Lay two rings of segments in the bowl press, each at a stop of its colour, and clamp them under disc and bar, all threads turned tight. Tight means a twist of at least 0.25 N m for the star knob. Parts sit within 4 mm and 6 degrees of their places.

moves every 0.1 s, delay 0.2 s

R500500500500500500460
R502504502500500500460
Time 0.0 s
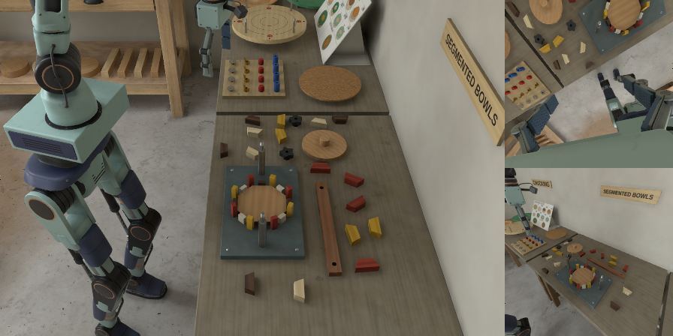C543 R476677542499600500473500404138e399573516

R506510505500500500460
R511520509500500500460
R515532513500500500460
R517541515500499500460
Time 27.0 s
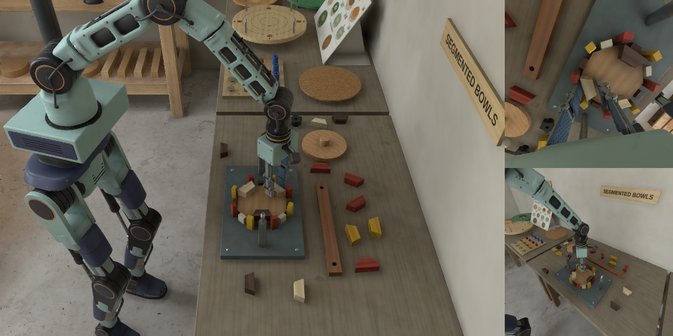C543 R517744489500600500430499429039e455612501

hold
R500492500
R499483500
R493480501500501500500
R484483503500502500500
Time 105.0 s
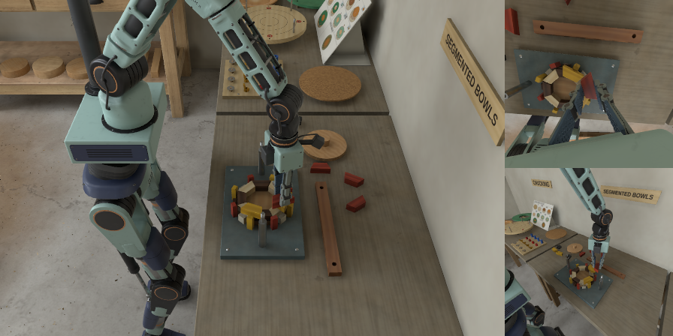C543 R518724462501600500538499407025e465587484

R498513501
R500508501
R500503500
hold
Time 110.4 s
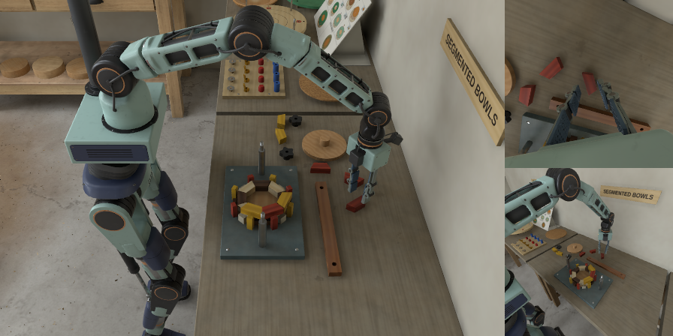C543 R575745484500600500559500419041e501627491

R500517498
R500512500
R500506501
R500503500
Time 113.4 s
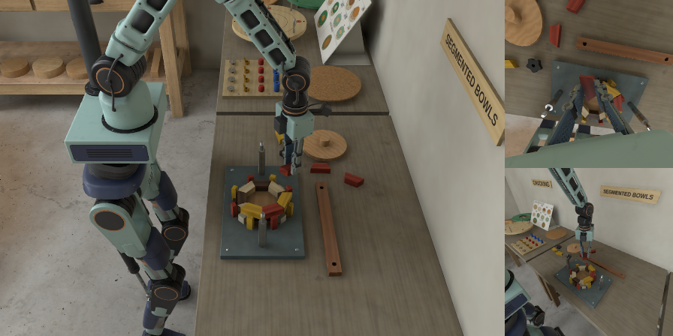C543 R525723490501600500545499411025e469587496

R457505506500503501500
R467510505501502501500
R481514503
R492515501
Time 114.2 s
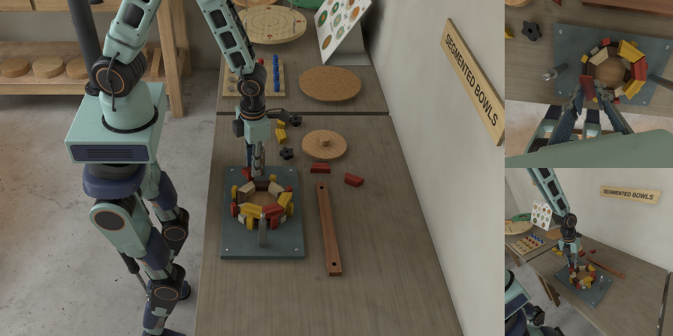C543 R501730493500600500540500408025e460581498

hold
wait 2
R500504500
R500509499
R500512499
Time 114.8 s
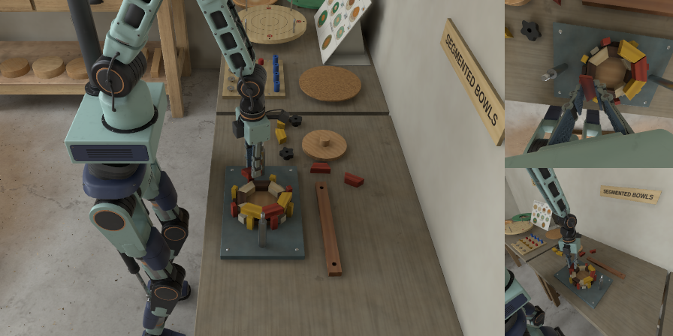C543 R501730493500600500540500408025e461582498

R500512500
R500511501
R500510501
R500507500
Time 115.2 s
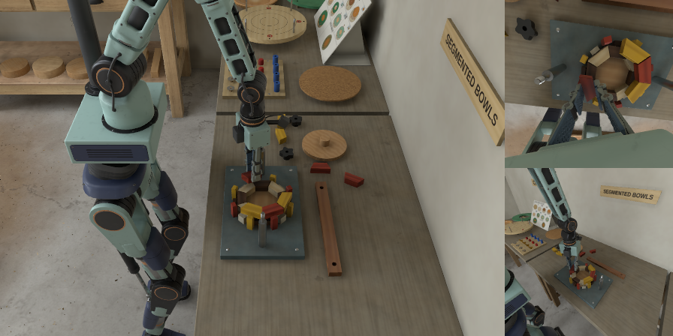C543 R501735493500600501540500408025e465584497

R500504500
R500502500
hold
hold
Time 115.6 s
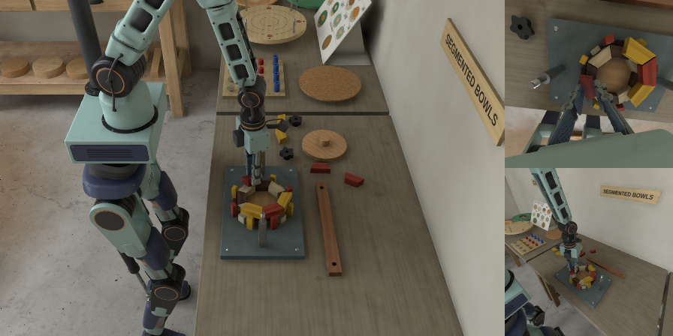C543 R501738493500600500540500408025e468586497

R500500500500500500516
hold
hold
hold
hold
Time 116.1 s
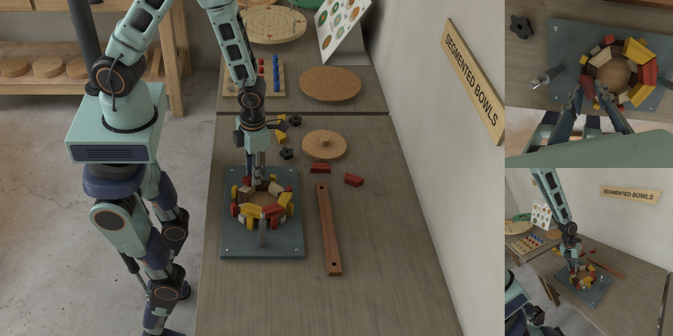C543 R501738493500600500540500408033e468586497

hold
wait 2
R500493500
R501485500500501500497
R510482500500502500500
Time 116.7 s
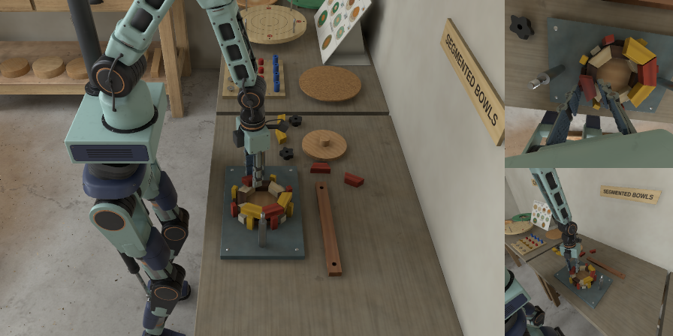C543 R501738493500600500540500408041e468586497

R522485501500503500500
R536491506500507500500
R546496511500510500500
R550500516500512500500
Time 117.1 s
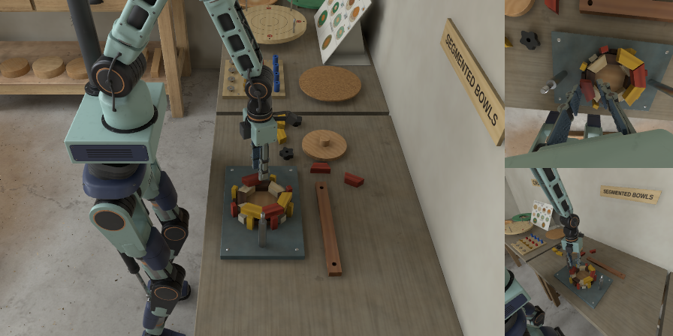C543 R507731494500600500536500407038e464583498

R551503521500512500500
R549506524500512500500
R546507527500512499500
R544509530500512499500
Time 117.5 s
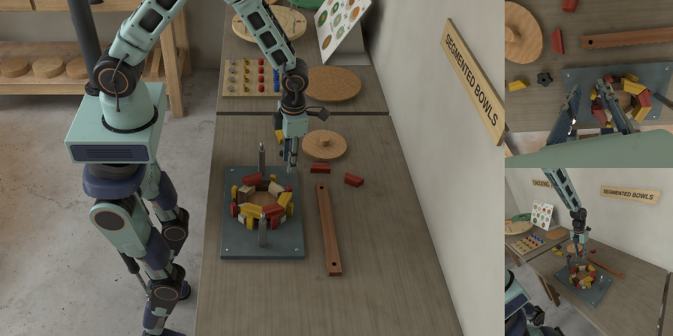C543 R529731502499600500519500402038e474590503

R541511532500512499500
R533514531500510499500
R523516526501507499500
R513518516
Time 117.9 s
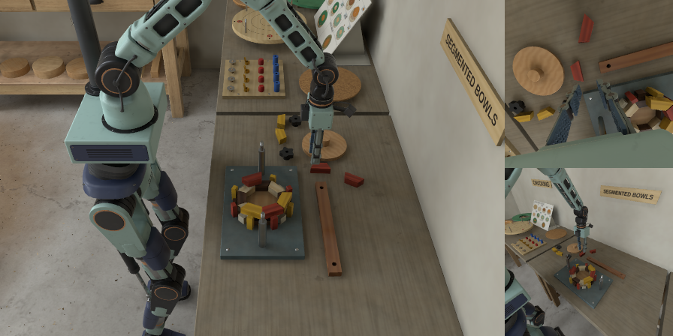C543 R547736515499600500501500400038e486600512

R505518507500501499500
R501513502
R500506500
R499503499
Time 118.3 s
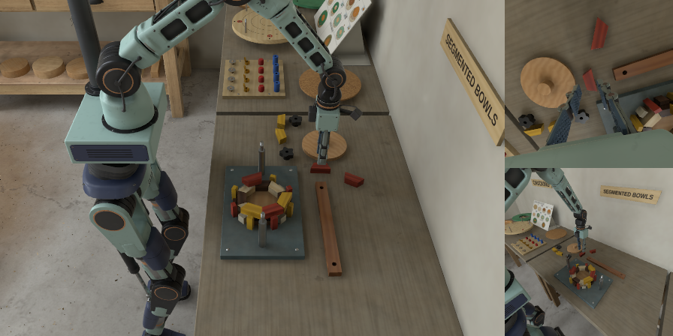C543 R552743521499600500496500400038e492608517

hold
hold
hold
hold
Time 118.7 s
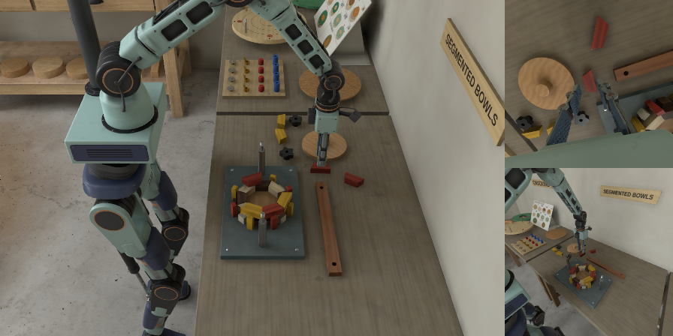C543 R552744521500600500496500400038e492609517

R501506499
R501513499
R501517499500499500500
R500517500
R499512500
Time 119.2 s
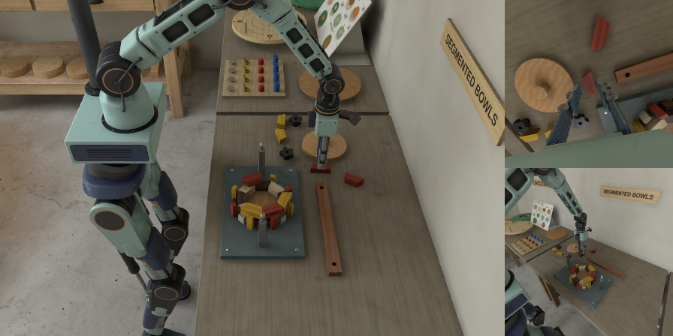C543 R552748521500600500496500400038e493611517

R500507500
hold
hold
R500499500500500500476
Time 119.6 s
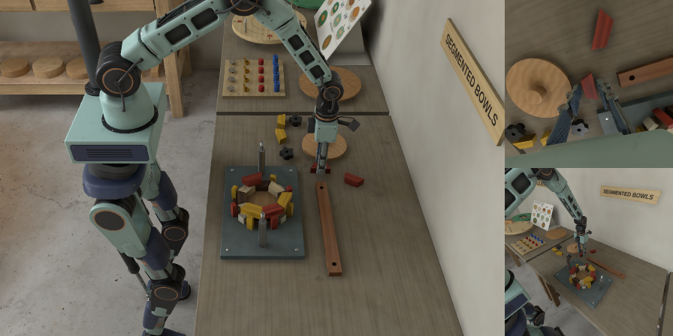C543 R552753521500600500497500400038e496614517

R500500500
hold
hold
hold
